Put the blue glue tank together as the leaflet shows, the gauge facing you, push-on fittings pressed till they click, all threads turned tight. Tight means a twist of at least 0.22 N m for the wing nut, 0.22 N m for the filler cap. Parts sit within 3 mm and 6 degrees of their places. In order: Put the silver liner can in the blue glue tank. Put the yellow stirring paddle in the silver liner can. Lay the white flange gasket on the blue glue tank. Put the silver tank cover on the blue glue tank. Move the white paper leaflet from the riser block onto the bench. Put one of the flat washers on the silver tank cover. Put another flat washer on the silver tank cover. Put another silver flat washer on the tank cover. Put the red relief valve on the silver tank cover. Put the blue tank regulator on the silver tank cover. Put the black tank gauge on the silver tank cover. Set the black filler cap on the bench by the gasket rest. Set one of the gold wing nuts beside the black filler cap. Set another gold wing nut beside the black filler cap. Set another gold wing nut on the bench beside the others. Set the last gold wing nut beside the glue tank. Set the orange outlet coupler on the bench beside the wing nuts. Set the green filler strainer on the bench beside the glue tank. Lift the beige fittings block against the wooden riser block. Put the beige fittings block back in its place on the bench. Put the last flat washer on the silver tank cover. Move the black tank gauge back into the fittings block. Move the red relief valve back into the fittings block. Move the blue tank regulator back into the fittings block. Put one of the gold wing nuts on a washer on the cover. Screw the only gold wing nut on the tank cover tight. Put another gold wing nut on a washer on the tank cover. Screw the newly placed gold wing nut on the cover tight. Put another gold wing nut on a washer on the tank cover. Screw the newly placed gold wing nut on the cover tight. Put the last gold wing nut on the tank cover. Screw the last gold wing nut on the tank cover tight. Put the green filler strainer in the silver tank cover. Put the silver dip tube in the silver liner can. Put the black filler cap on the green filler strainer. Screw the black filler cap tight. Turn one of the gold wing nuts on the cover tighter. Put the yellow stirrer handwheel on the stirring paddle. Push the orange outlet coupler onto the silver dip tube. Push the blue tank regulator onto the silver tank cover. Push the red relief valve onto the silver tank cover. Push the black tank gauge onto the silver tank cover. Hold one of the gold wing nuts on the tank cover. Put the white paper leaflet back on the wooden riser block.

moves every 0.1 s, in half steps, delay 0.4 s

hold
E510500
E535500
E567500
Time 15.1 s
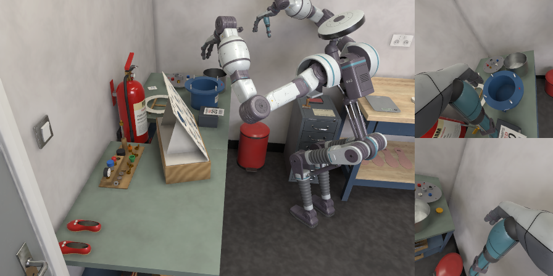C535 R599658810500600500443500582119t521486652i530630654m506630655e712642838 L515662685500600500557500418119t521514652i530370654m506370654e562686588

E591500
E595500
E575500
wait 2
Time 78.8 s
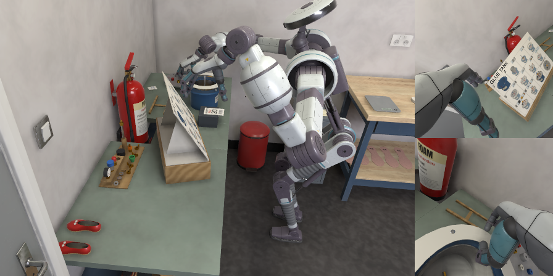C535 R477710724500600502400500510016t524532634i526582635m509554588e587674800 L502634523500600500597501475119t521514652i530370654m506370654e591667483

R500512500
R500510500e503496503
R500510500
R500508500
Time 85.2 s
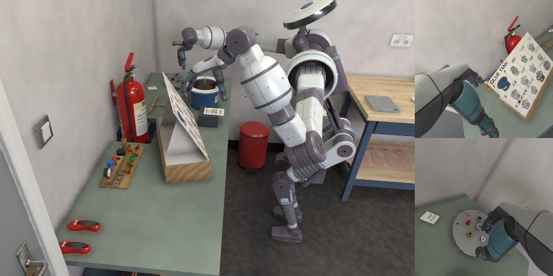C535 R466706776501600499477501597046t522525653i530591655m506591654e577669794 L502634523500600500597501475119t521514652i530370654m506370654e591667483

R484548574502540501500e473506474
R482558575502536500500
R486564557500530500500
R492558531500520502500
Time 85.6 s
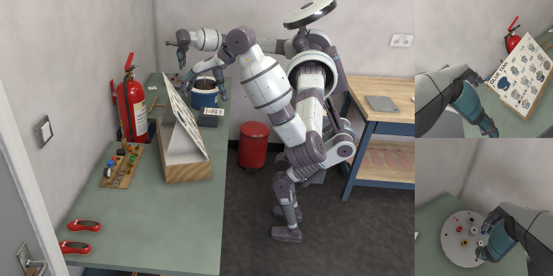C535 R464710785500600499503501600046t522525653i530591655m506591654e572672789 L502634523499600500597501475119t521514652i530370654m506370654e591667483

R497536511502510501500
R501512504
hold
hold
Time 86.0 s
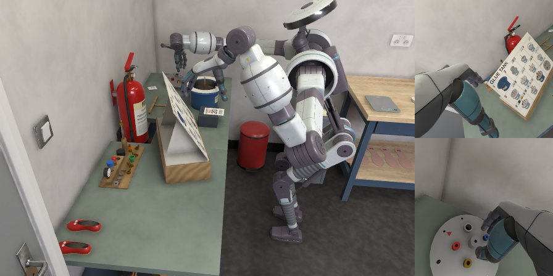C535 R461721800501600499530501596046t522525653i530591655m506591654e566674783 L502634523499600500597501475119t521514652i530370654m506370654e591667483

R501520498
R504538499
R504548499500502500500
R502542500
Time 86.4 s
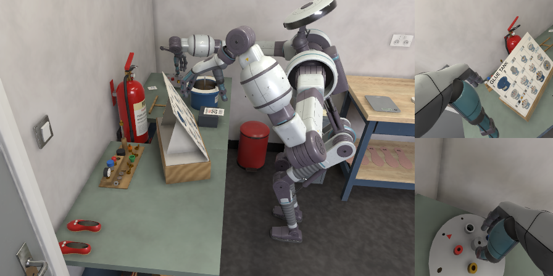C535 R460727803500600500536500593046t522525653i530591655m506591654e565676782 L502634523499600500597501475119t521514652i530370654m506370654e591667483

R501536498e501510498
R501526498
R500514500
R500506500
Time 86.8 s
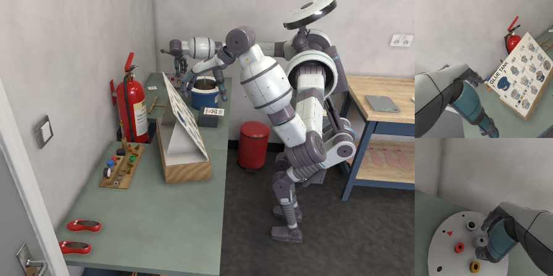C535 R461733803500600500536500593046t522525653i530591655m506591654e566679781 L502634523500600500597501475119t521514652i530370654m506370654e591667483

hold
Rt500501500i500498500m500498500
Rt500504500i500495500m500495500
hold
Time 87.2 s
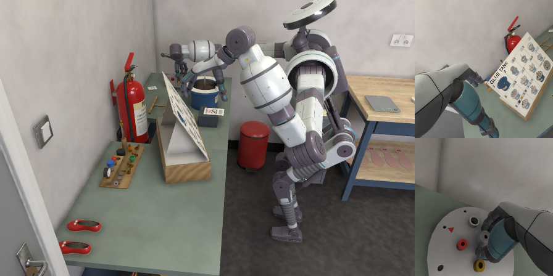C535 R461738802500600500537500593046t522525653i530591655m506591654e566681781 L502634523500600500597501475119t521514652i530370654m506370654e591667483

Rt500504500i500495500m500495500
Rt500503500i500495500m500495500
Rt500503500i500495500m500495500
Rt500503500i500495500m500495500
Rt500504500i500495500m500495500
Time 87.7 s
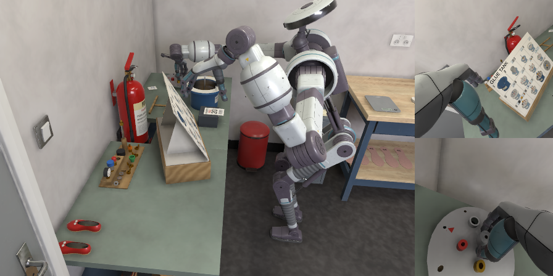C535 R461738803500600500537500593039t522528653i530587655m506587654e566681781 L502634523500600500597501475119t521514652i530370654m506370654e591667483

Rt500499500i500494500m500495500
Ri500500499m500495500
Rt500508498i500495498m500498499
Rt502525494i500487496m500495498
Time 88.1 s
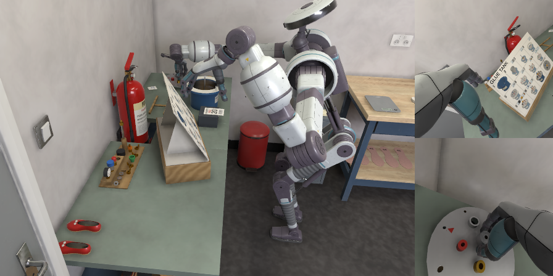C535 R461738803500600500537500593032t522530653i530582655m506581654e566681781 L502634523500600500597501475119t521514652i530370654m506370654e591667483

Rt503538488i500478493m500491496
Rt503530491i500483494m500492496
Rt503531490i499481493m501491496
Rt503535488i498479492m501489495
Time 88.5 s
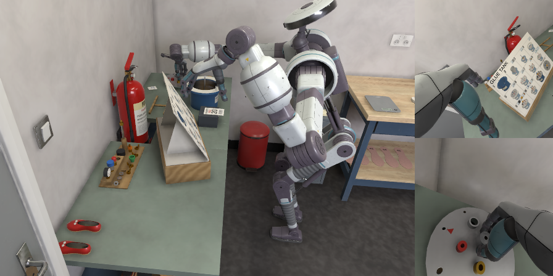C535 R461738803500600500537500593029t522529653i530580654m506577655e566681781 L502634523500600500597501475119t521514652i530370654m506370654e591667483

Rt504538486i498476491m501488495
Rt504540485i499475491
hold
Rt503531490i499481493m501491496
Rt501511498i499494498m500497499
Rt500499500i499501500m500501500
hold
Ri499501500m500501500
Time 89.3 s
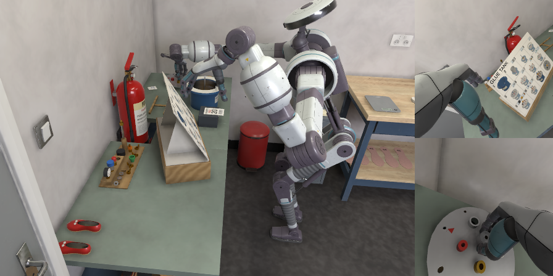C535 R461738802500600500537500593024t522533653i531577654m506577654e566681781 L502634523500600501597501475119t521514652i530370654m506370654e591667483

Rt500500499i499501500m500501500
Rt500499500i500503500m500503500
Rt500495500i500508500m500509500
Rt499494500i500511500m500510500
Ri500511500
Rt499500500i500508499
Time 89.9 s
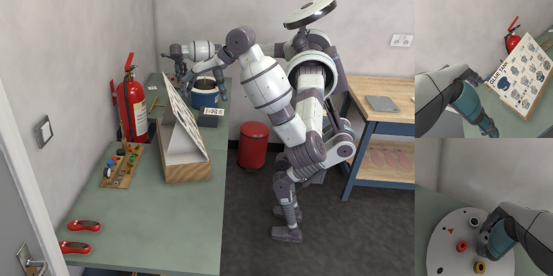C535 R461738802500600500537500593030t522529653i530580655m506579654e566681781 L502634523500600500597501475119t521514652i530370654m506370654e591667483

Rt500503500
Ri500499500
Ri500496501
hold
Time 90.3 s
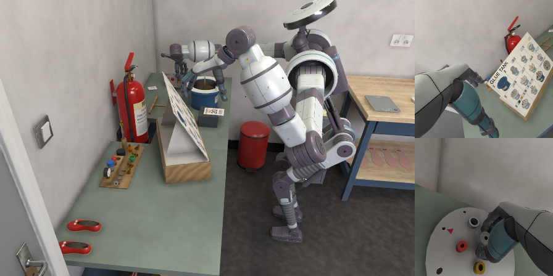C535 R461738803500600500537500593045t521524653i530590655m506588654e566681781 L502634523500600500597501475119t521514652i530370654m506370654e591667483

hold
Ri500498500
hold
R499502496
